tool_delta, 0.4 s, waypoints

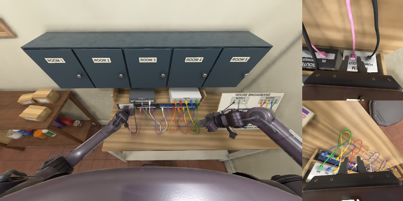R 308 586 275, -32 89 32, -71 0 -70, 25. L -186 713 463, 0 68 73, -100 0 -1, 25. Base. Head 0 52. Camera 769, 0 79 61, 100 0 0

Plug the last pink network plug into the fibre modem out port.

R500500499 L486500432500500500500 B500500500
